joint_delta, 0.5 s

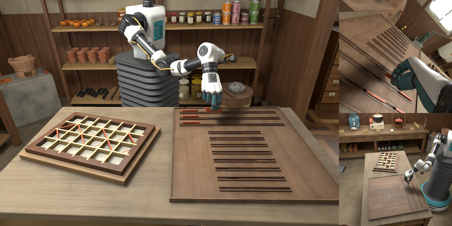R joints 56 4 63 -24 -89 43, 661 -346 71, 1 1 -100, 63 -78 0, 0, tips 16 41 124, 22 56 125, 4 55 124, -9 38 59, -21 38 55. Torso joints 305. Base. Camera 1039 -1122 531, -54 68 -50, 79 61 -3

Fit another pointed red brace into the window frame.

R409687662816512295500t501513495i499494498m500494497r500500500l501500500 B500500500
